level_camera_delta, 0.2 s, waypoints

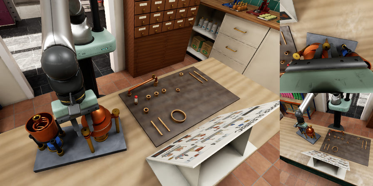R -156 423 271, 9 98 -15, -86 -1 -51, 26. Base. Camera 588, 2 69 72, 100 -4 0

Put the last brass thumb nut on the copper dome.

R500507500500500500475
